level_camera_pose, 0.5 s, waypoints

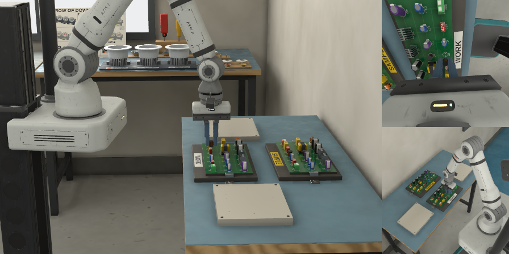R 57 608 1824, 0 100 0, -100 0 -3, 12. Base. Camera 680, 0 29 96, 100 1 0
R514652706500600500400500497012 B500500500

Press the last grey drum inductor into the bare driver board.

R514658705500600500400500497000
